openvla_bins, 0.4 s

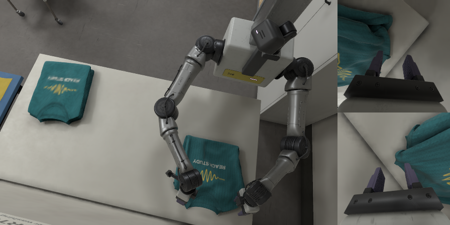R 68 387 974, -12 67 73, 47 -62 63, 50. L 330 433 967, -16 65 74, 10 76 -65, 50. Base. Camera 1138, 3 -34 -94

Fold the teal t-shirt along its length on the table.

126 149 142 154 128 120 105 122 145 141 151 128 106 92 128 128 128
